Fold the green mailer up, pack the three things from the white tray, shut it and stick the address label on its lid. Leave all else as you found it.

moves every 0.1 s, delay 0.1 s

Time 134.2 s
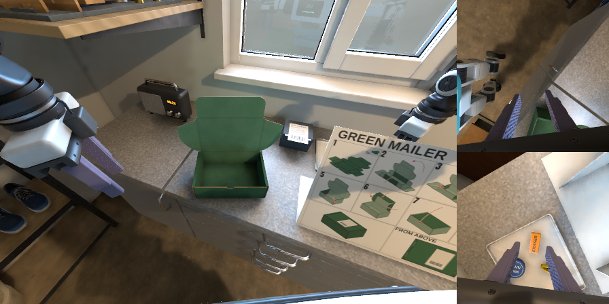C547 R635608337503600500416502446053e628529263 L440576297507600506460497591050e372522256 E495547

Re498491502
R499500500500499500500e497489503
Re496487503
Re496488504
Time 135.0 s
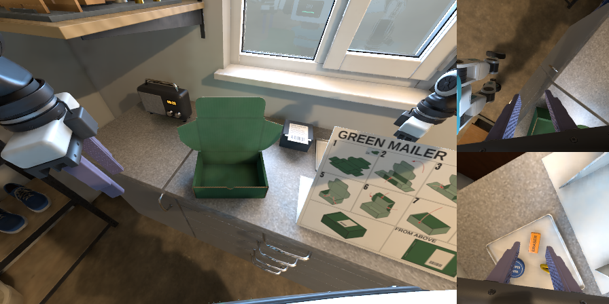C547 R635608337503600500416502445053e626521265 L440576297507600506460497591050e372522256 E495547

R501500500
hold
hold
R500512501500500500487
R501524501e501514504
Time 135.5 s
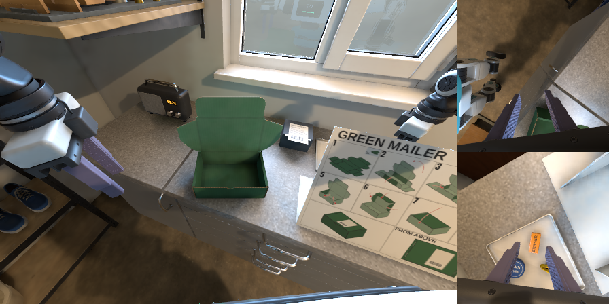C547 R635608337503600500416502445053e626521265 L440576297507600506460497591050e372522256 E495547

R501525501e502517503
R501520500e502514501
R501516500e502514501
R501514500500500500480e501511500
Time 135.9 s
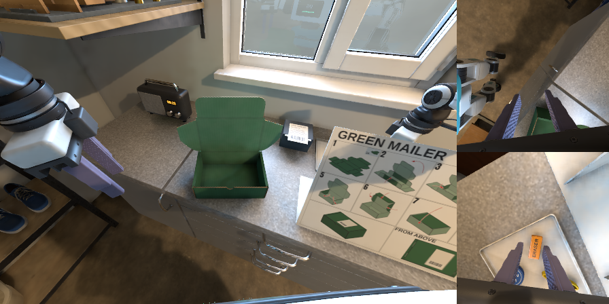C547 R635618337503600500416502445040e626527266 L440576297507600506460497591050e372522256 E495547

R501509500e500505500
Re500502501
R499500500
R500500500500501500480
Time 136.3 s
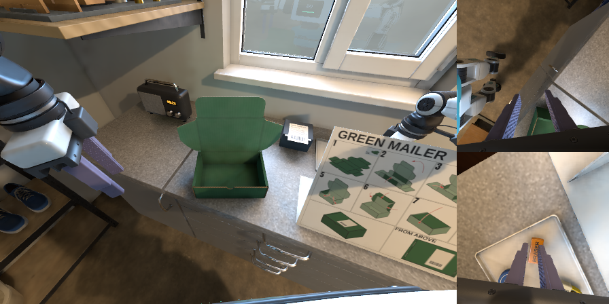C547 R636622338503600500416502445020e626530267 L440576297507600506459497591050e372522256 E495547

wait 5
R500500500500500500520
hold
hold
hold
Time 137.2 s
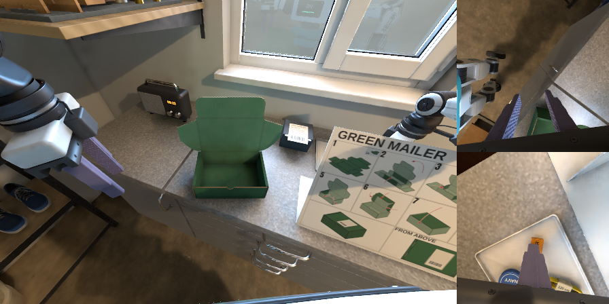C547 R636622338503600500416502446000e626530267 L440576297507600506460497591050e372522256 E495547

hold
hold
R500500500500500500520
hold
